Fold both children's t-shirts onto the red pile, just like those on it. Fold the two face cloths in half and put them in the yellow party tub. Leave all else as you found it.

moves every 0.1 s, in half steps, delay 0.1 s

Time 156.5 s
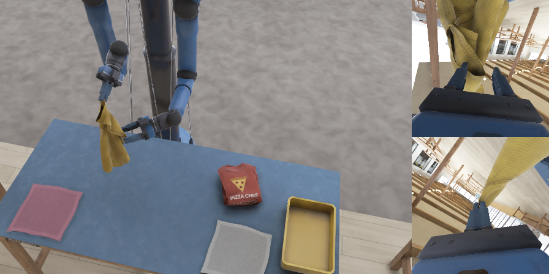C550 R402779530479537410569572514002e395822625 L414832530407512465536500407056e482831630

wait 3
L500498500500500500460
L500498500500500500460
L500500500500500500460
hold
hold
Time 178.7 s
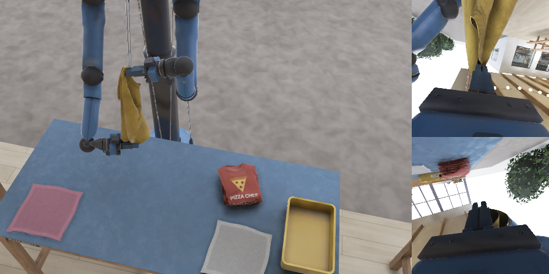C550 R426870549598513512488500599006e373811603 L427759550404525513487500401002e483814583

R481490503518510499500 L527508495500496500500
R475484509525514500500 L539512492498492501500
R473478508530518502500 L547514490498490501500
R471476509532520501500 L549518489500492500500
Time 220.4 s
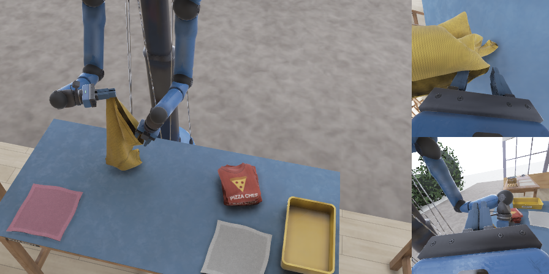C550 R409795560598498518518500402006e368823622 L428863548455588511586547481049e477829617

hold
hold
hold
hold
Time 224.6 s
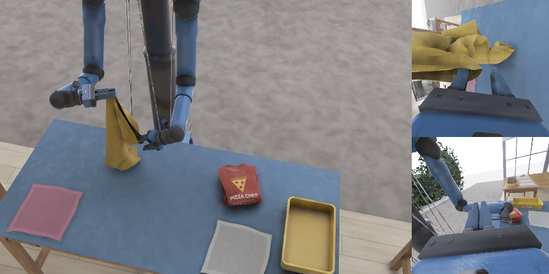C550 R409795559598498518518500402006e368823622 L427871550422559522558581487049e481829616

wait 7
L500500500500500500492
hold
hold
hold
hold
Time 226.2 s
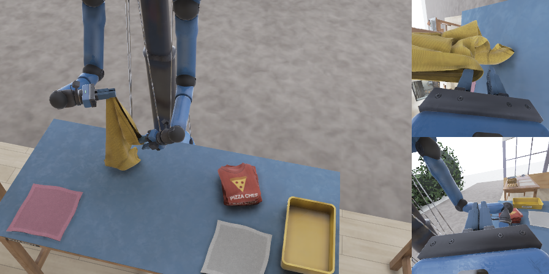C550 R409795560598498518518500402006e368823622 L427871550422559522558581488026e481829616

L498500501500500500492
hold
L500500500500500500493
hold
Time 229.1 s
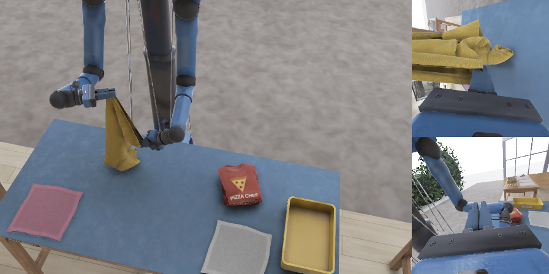C550 R409795559598498518518500402006e368823622 L427871550422559522558581488003e481829616

hold
hold
hold
hold
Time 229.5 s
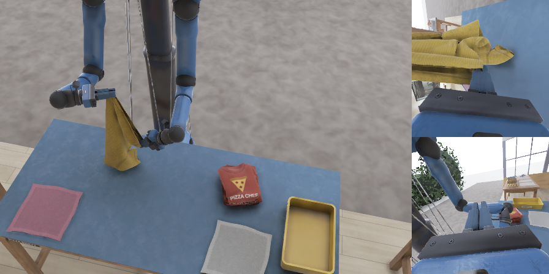C550 R409795559598498518518500402006e368823622 L427871550422559522558581488003e481829616

hold
hold
hold
hold
hold
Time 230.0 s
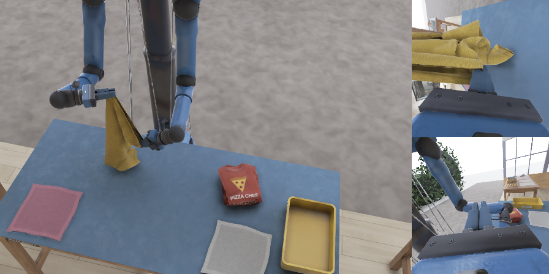C550 R409795559598498518518500402006e368823622 L427871550422559522558581488003e481829616

hold
hold
hold
hold
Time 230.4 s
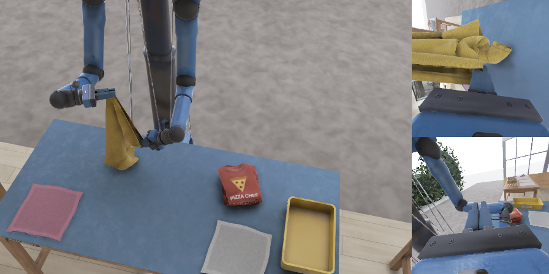C550 R409795559598498518518500402006e368823622 L427871550422559522558581488003e481829616

hold
hold
hold
hold
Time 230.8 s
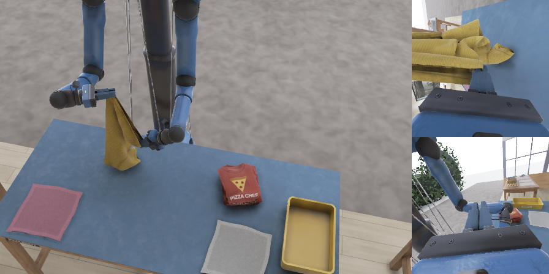C550 R409795559598498518518500402006e368823622 L427871550422559522558581488003e481829616

hold
hold
hold
hold
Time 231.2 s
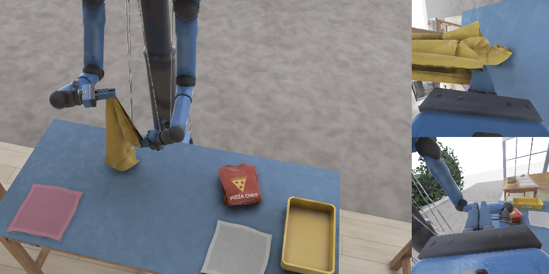C550 R409795559598498518518500402006e368823622 L427871550422559522558581488003e481829616

hold
hold
hold
hold
hold
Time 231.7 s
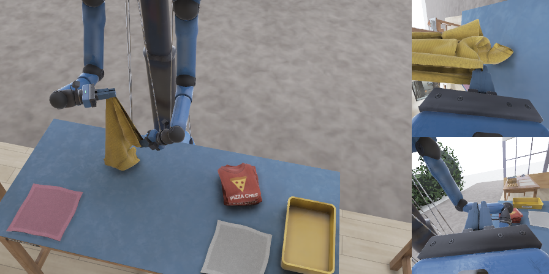C550 R409795559598498518518500402006e368823622 L427871550422559522558581488003e481829616

hold
hold
hold
hold
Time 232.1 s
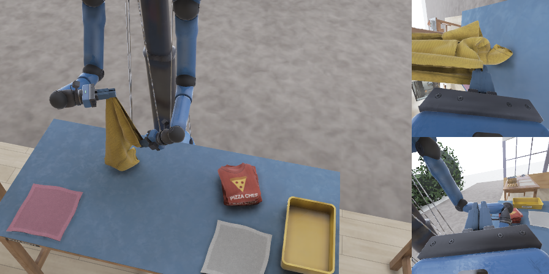C550 R409795559598498518518500402006e368823622 L427871550422559522558581488003e481829616

hold
hold
hold
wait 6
R492494498496506502500 L507488496495498498500
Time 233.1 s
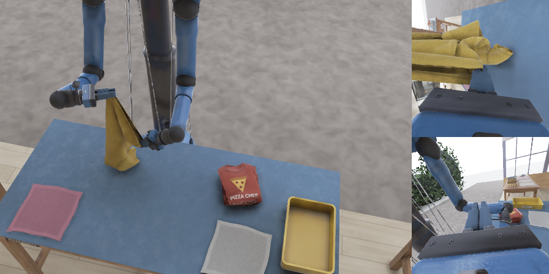C550 R409795559598498518518500402006e368823622 L427871550422559522558581488003e481829616

R483488493491514505500 L513474491489494497500
R476486490487520509500 L519462485485492494500
R472482490483522511500 L520454482483492493500
R471482489483524511500 L519450481483494493500
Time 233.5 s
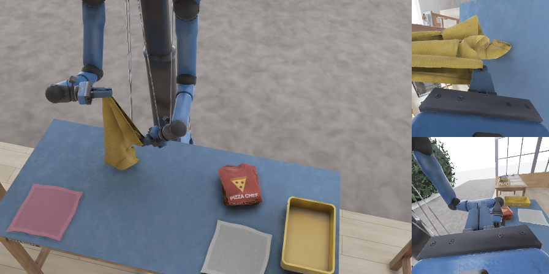C550 R405793558600504507507493400006e367823624 L430865547423563513561578483003e481830619

R472484486483526511500 L521452480484492495500
R471486484483526511500 L518452479484492495500
R472488486483526511500 L516452480483492493500
R473490488483524511500 L514454481483492493500
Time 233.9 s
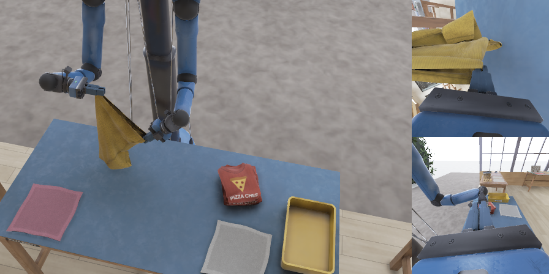C550 R398790554598513486489480403006e365824626 L434854543426567500565572477003e482830621

R473492488484522513500 L513454482483492493500
R474492487481516515500 L510454481484494495500
R474494487477510520500 L507454480485494494500
R473494485475506521500 L507454480485494494500
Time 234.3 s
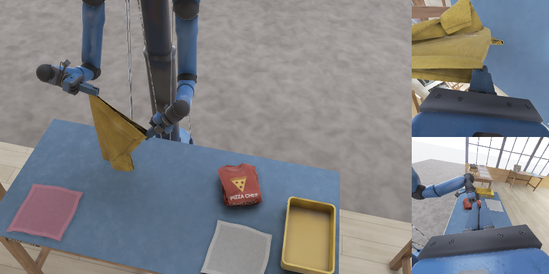C550 R392788552593520470478465409006e363824628 L437844538429570487570566472003e482830621

R473496485475504521500 L507454480486494496500
R474496487476504522500 L507454480486494496500
R477494487478506521500 L507452480486494496500
R477496487477506520500 L506454481485494494500
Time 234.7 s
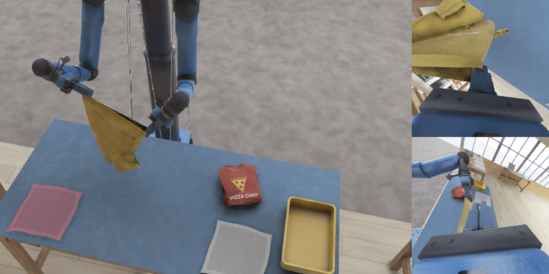C550 R386787548588528462482445419006e361823625 L439833534433570476574560469003e482830619

R477498487475504521500 L503454480485494494500
R476496486475504521500 L503454480486492496500
R478496485475506521500 L503456480486492496500
R478498485476504522500 L500458479485494494500
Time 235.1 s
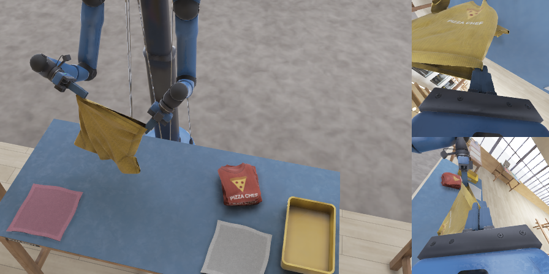C550 R381787545582533453490428431006e359822624 L440823529437570465578554467003e481829615

R480500484478502523500 L500458479487494493500
R481502483479500525500 L499458482488494495500
R481504483479498525500 L498458480486494496500
R481506483482496526500 L498460480486494496500
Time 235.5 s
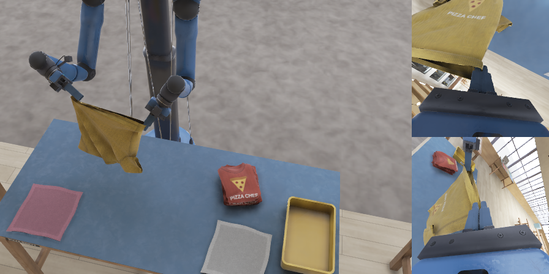C550 R377787541575539446503417445006e359821623 L439814525442568456581547466003e480827610

R482508485482496526500 L497460481488494495500
R482510485482496526500 L497460481488494495500
R481512483482498526500 L498460480488494495500
R483512482481498528500 L497462479486494496500
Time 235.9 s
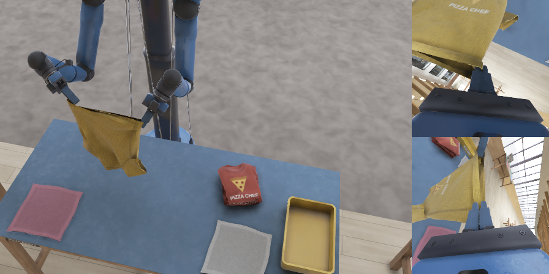C550 R373789537568545442522412457006e358820621 L439805520446566447584541465003e478826606

R485514481481496528500 L496462480486496496500
R486514483484496525500 L497464481489496497500
R487514484485498522500 L499468482491494496500
R491512487487498518500 L500476487492496498500
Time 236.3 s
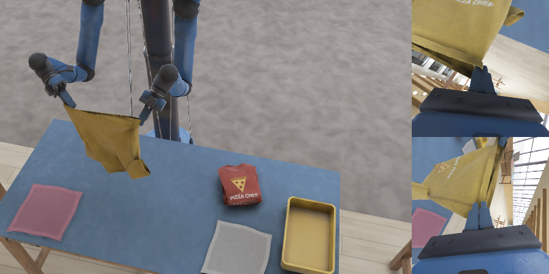C550 R370792533560550438540413470006e358820620 L438797516450562439587536465003e476824601

R493508492492498511500 L498484492495498498500
R496504497496500505500 L501490497496498497500
L502496499
hold
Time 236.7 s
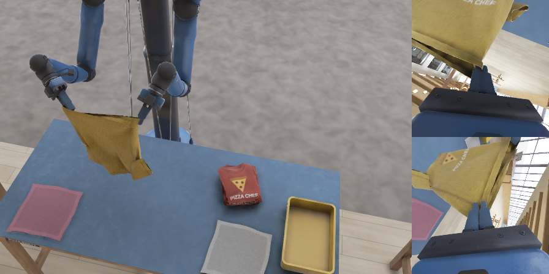C550 R369794531558550436547415475006e359820621 L437794514452561436588533465003e475823598

hold
hold
hold
hold
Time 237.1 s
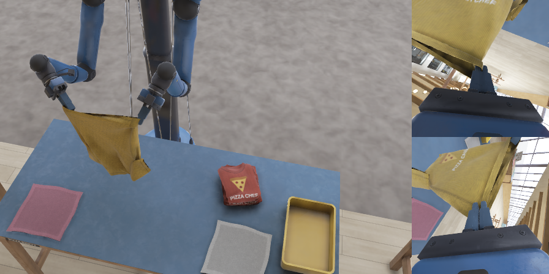C550 R369794531558550435547415475006e359820621 L437794514452561436588533465003e475823598

hold
hold
hold
hold
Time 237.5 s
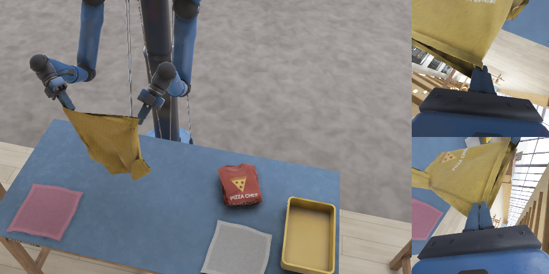C550 R369794531558550436547415475006e359820621 L437794514452561436588533465003e475823598

hold
hold
hold
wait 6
R501510486504504498500 L502496487498500501500
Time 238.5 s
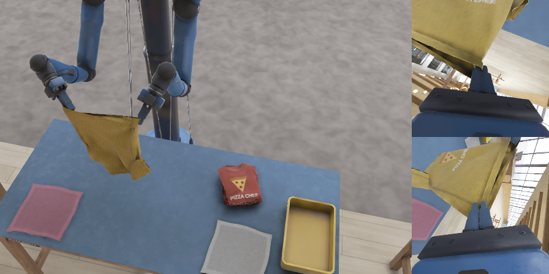C550 R369794531558550436547415475006e359820621 L437794514452561436588533465003e475823598

R504524470507506492500 L503494471499500503500
R508536457509508488500 L504494457499502503500
R511544446512512484500 L505494447497502504500
R511546441514512483500 L503492443497500504500
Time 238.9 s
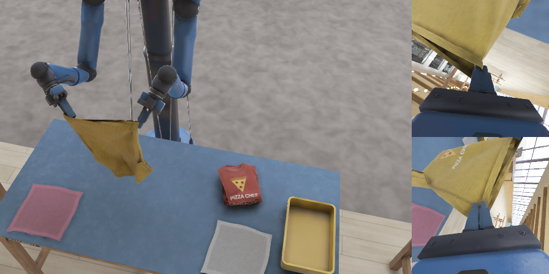C550 R370800524558550436539414468006e360820620 L438793507451559437587534464003e475821595

R510546444512512484500 L503490443497500504500
R509542450510512485500 L503490448497502504500
R507536455510512485500 L503492455497500504500
R506528465509508488500 L504492466497500504500
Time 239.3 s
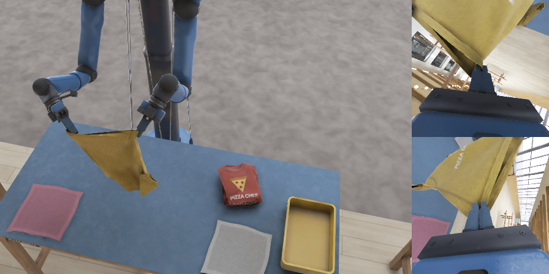C550 R373810512559549436526413457006e362819617 L438792495448557436586536463003e476817588

R504522475507506492500 L503492476
R502510487 L502494487
R499502498 L503498496
hold
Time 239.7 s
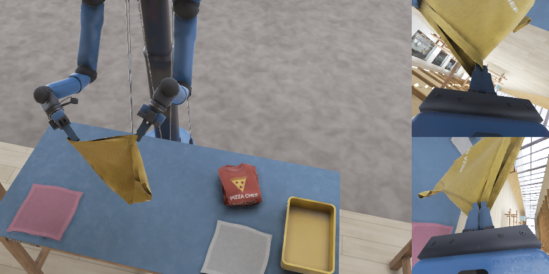C550 R374814507559549436520414453006e362817614 L439791490447556436585537463003e476815584

hold
hold
hold
hold
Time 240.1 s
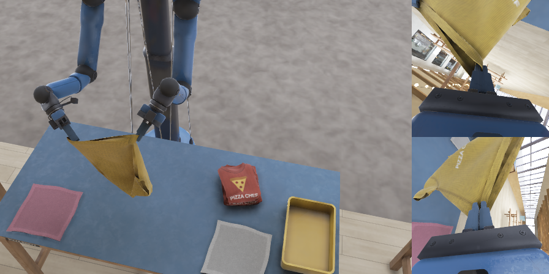C550 R374814507559548436520414453006e362817614 L439791491447556436585537463003e476815584

hold
hold
hold
hold
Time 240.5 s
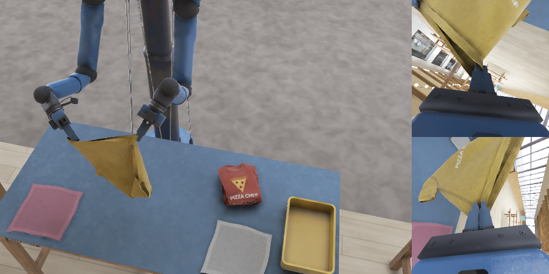C550 R374814507559549436520414453006e362817614 L439791490447556436585537463003e476815584

hold
hold
hold
hold
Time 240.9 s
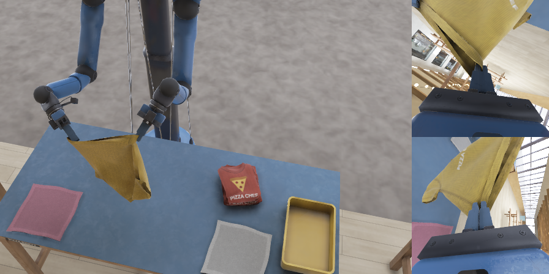C550 R374814507559549436520414453006e362817614 L439791491447556436585537463003e476815584

hold
hold
hold
hold
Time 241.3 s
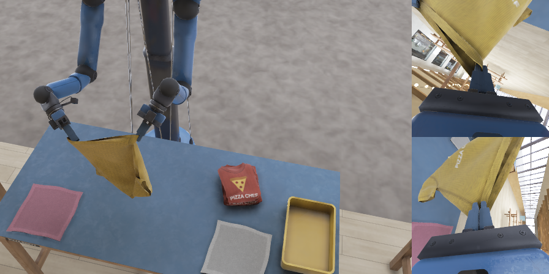C550 R374814507559549436520414453006e362817614 L439791491447556436585537463003e476815584

hold
hold
hold
hold
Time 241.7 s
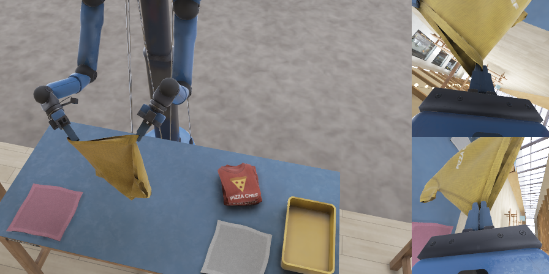C550 R374814507559549436520414453006e362817614 L439791491447556436585537463003e476815584

hold
hold
hold
hold
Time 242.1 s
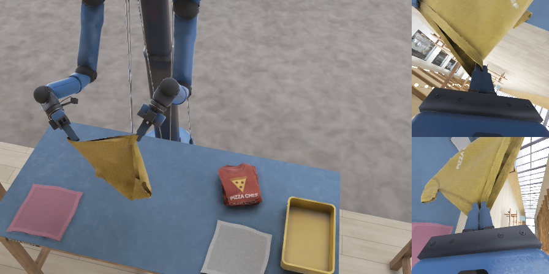C550 R374814507559549436520414453006e362817614 L439791491447556436585537463003e476815584

hold
hold
hold
hold
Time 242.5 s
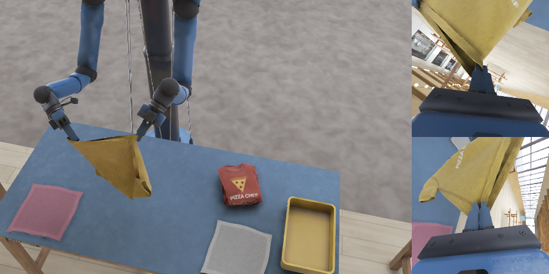C550 R374814507559549436520414453006e362817614 L439791491447556436585537463003e476815584

hold
hold
hold
hold
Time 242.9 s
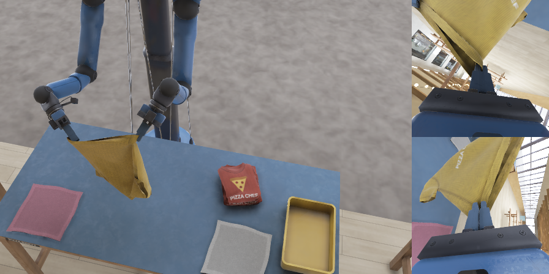C550 R374814507559549436520414453006e362817614 L439791491447556436585537463003e476815584

B500502500
B500511500
B500524500
B500536500
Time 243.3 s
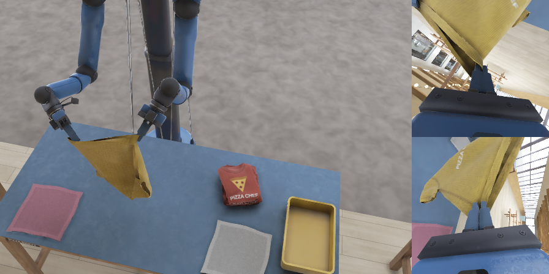C550 R375814507559548435519414453006e364817614 L440791490448556436585536463003e478815584

B500545501
B500549502
B500549501
B500543500
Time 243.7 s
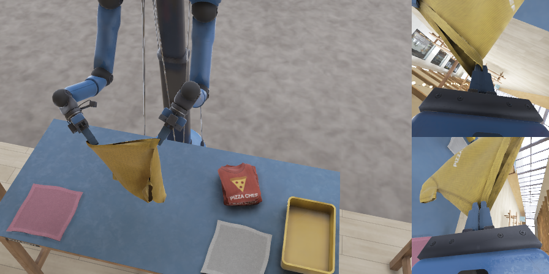C550 R398814502559549436520414453006e382817610 L463791485448556436585537463003e496815580

B500533500
B500520500
B500508500
hold
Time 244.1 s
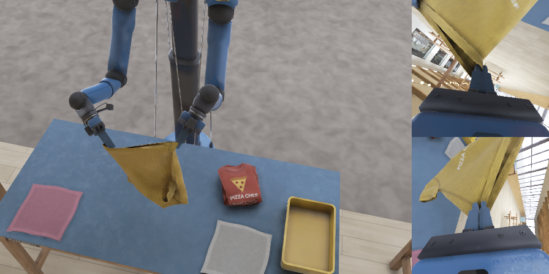C550 R411814499559549436520414453006e398817606 L476791482447556436585538463003e512815577

hold
hold
hold
hold
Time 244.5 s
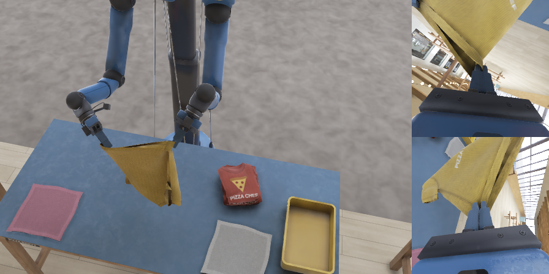C550 R408814499559548436520414453006e397817606 L473791483448556436585537463003e512815577

hold
hold
hold
hold
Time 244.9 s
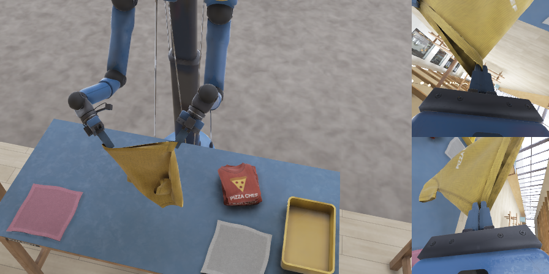C550 R410814499559549436520414453006e398817606 L475791483448556436585537463003e512815577

R498500501 L498498501
hold
hold
R495498498497500504500 L498508496
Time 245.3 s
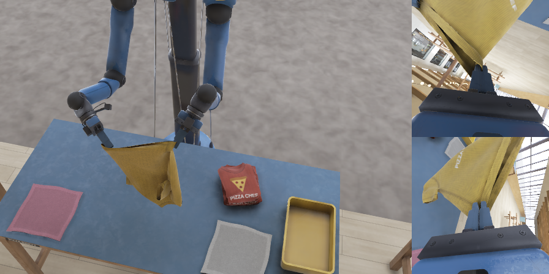C550 R410814499559548436520414453006e398817606 L474791483448556436585537463003e512815577

R484498495497500506500 L492516493499500498500
R475498491497500511500 L485522490500498496500
R471498489496500514500 L482528487500498496500
R471498489496500514500 L482530487500498496500
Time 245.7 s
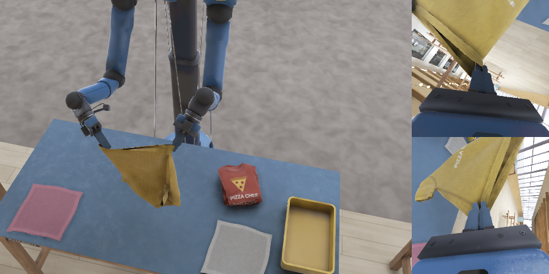C550 R407814497557550435525414456006e397817605 L472795481449557435586535463003e511815577

R473498488495498512500 L483530486500498496500
R473498488495498512500 L485530485498498496500
R474498489494500515500 L483530486498498496500
R476496490494500515500 L484528488500498496500
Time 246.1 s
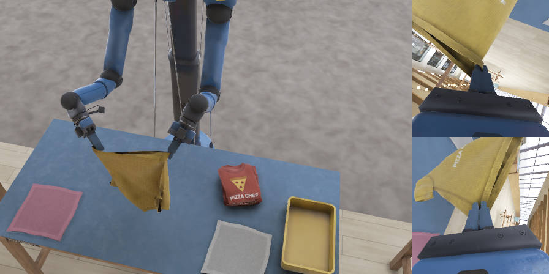C550 R400813494553553434534415459006e395814602 L468802477451558434587533464003e509816579

R476496490497500511500 L487524489500498496500
R480498493498500508500 L489518492498498496500
R486498496497500506500 L493514495
hold
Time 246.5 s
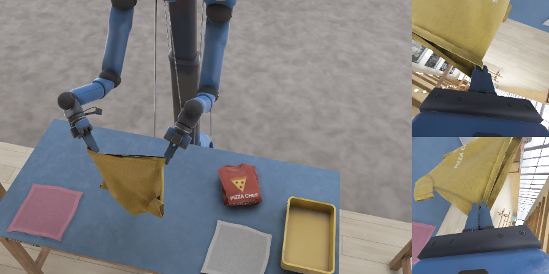C550 R396813492549555432541417462006e393813601 L465807475454559434589530465003e507816579

R498498501
L503498501
hold
hold
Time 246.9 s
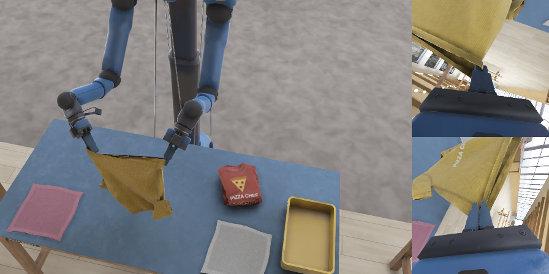C550 R396813492549555432541417463006e393813600 L465808475454559434589530465003e507816580

hold
hold
hold
hold
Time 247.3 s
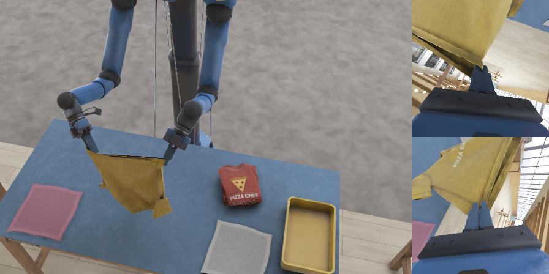C550 R396813492549555432541417463006e393813600 L464808475454559434589530465003e507816580

hold
hold
hold
hold
